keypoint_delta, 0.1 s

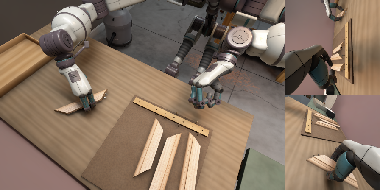R -211 619 389, 1 100 -3, 48 -3 -88, 42, tips 21 22 153, 30 84 155, 6 84 155. L 253 528 305, 14 70 -70, 95 11 30, 4, tips 24 -40 133, 27 -75 135, 9 -54 93. Base. Camera 640, 3 83 56, 100 -3 0

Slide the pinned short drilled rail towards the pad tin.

R500501500508499486493500514t501516497i500491498m500494498 L500500500496499498504500501t500500500i500500500m500500500 B500500500
